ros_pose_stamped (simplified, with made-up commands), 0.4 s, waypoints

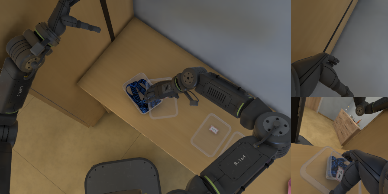R 421 -253 90, -3 2 -100, 1 100 2, 81, tips 14 -21 97, 18 101 98, 4 102 99, -10 101 96, -24 89 85. L 569 -83 504, -1 -99 -13, -90 6 -43, 81, tips 13 10 103, 18 -89 104, 3 -89 105, -11 -90 102, -24 -88 86. Camera 197 -155 1033, 25 -4 -97, -14 -99 0
right_pose: {position: {x: 0.4209, y: -0.2529, z: 0.0901}, orientation: {x: -0.005, y: -1.000, z: -0.008, w: 0.013}}
right_gripper: {position: 0.0806}
right_thumb: {thumb_x: 0.0138, thumb_y: -0.0212, thumb_z: 0.0973}
right_index: {index_x: 0.0177, index_y: 0.1011, index_z: 0.0980}
right_middle: {middle_x: 0.0038, middle_y: 0.1019, middle_z: 0.0990}
right_ring: {ring_x: -0.0104, ring_y: 0.1011, ring_z: 0.0957}
right_little: {little_x: -0.0237, little_y: 0.0889, little_z: 0.0848}
left_pose: {position: {x: 0.5692, y: -0.0826, z: 0.5044}, orientation: {x: 0.395, y: -0.638, z: 0.559, w: 0.353}}
left_gripper: {position: 0.0806}
left_thumb: {thumb_x: 0.0126, thumb_y: 0.0103, thumb_z: 0.1033}
left_index: {index_x: 0.0178, index_y: -0.0890, index_z: 0.1043}
left_middle: {middle_x: 0.0033, middle_y: -0.0895, middle_z: 0.1053}
left_ring: {ring_x: -0.0106, ring_y: -0.0901, ring_z: 0.1021}
left_little: {little_x: -0.0236, little_y: -0.0879, little_z: 0.0858}

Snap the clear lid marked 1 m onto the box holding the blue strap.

right_pose: {position: {x: 0.4490, y: -0.2167, z: 0.0893}, orientation: {x: 0.151, y: -0.988, z: -0.004, w: 0.013}}
right_thumb: {thumb_x: 0.0108, thumb_y: -0.0168, thumb_z: 0.0992}
right_index: {index_x: 0.0177, index_y: 0.0899, index_z: 0.1030}
right_middle: {middle_x: 0.0038, middle_y: 0.0978, middle_z: 0.1008}
right_ring: {ring_x: -0.0098, ring_y: 0.0955, ring_z: 0.0981}
right_little: {little_x: -0.0236, little_y: 0.0888, little_z: 0.0849}
left_pose: {position: {x: 0.5693, y: -0.0824, z: 0.5041}, orientation: {x: 0.395, y: -0.638, z: 0.560, w: 0.353}}
